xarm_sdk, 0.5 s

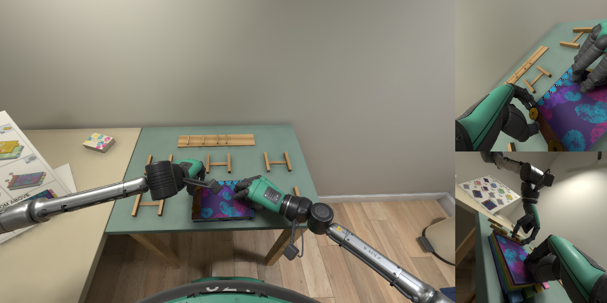R 361 -33 36, 36 55 -75, 38 65 66, 0, tips 14 50 121, 23 53 126, 3 53 127, -13 47 122, -27 49 109. L 393 93 46, 0 0 -100, -98 18 0, 32, tips 13 -23 124, 24 -70 125, 7 -70 125, -10 -42 59, -22 -41 53. Base. Head 0 48. Camera 96 0 565, 64 0 -77, 0 -100 0
right.set_servo_cartesian([360.5, -32.7, 36.4, 139.0, 1.1, 148.4])
right.set_gripper_position(0)
right.move_thumb(13.7, 49.6, 121.1)
right.move_index(22.6, 52.5, 126.4)
right.move_middle(3.2, 53.1, 126.8)
right.move_ring(-12.7, 46.9, 121.6)
right.move_little(-27.4, 48.9, 109.3)
left.set_servo_cartesian([392.6, 93.3, 45.6, 179.9, -0.3, -100.5])
left.set_gripper_position(282)
left.move_thumb(13.0, -23.2, 123.8)
left.move_index(24.3, -70.3, 125.3)
left.move_middle(6.9, -69.7, 124.6)
left.move_ring(-9.9, -41.6, 59.2)
left.move_little(-21.8, -40.5, 53.4)
base.move(0.0, 0.0, 0.0)
head.move(-0.1, 47.8)

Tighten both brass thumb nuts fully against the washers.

right.set_servo_cartesian([360.3, -34.0, 25.2, 140.1, 0.5, 148.5])
right.move_thumb(15.9, 48.1, 122.4)
right.move_index(20.9, 44.2, 123.5)
right.move_middle(4.1, 46.3, 124.3)
right.move_little(-27.4, 48.8, 109.3)
left.set_servo_cartesian([393.9, 94.2, 45.7, 179.8, 0.2, -72.0])
left.set_gripper_position(279)
left.move_thumb(15.0, -23.6, 124.4)
left.move_index(23.7, -69.3, 125.2)
left.move_middle(6.6, -70.7, 125.3)
left.move_ring(-9.9, -40.8, 64.8)
left.move_little(-21.3, -39.6, 58.8)
base.move(0.1, 0.1, 0.0)
head.move(-0.3, 47.7)
